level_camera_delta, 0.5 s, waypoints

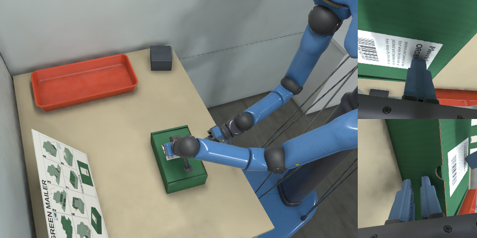R 187 1165 720, -78 57 -25, -54 -82 -18, 15. L 55 1115 680, -25 84 47, -93 -8 -35, 0. Base. Camera 1996, 7 80 60, 100 -8 0

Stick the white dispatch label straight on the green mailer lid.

R499500500500500500501 L554505519500500499501 B500500500
